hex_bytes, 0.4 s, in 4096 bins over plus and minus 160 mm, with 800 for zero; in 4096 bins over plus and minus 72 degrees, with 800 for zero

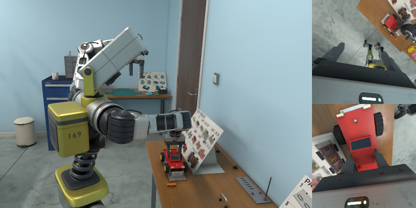R 127 630 1164, 0 100 -1, -99 0 -15, 55. L -114 203 1350, 0 100 0, 58 0 -81, 110. Base. Camera 721, 1 27 96, 100 -4 0

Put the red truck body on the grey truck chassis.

7FF7FF7F8800800800666800800800800800800000800800800
